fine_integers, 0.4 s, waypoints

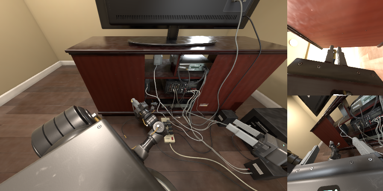R 494 -48 496, 25 97 -7, 87 -25 -43, 110. L 422 479 311, 7 98 20, -36 21 -91, 12. Head 45 41. Camera 110 59 819, 53 53 -66, 70 -71 0
49355,-4760,49574,-15839,-7377,-10301,11000,42240,47879,31116,-13409,3147,2643,1150,7798,7216

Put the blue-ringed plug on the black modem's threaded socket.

49354,-4763,49565,-15839,-7379,-10302,11000,57847,46315,30850,-10816,6589,1618,39,7821,7209
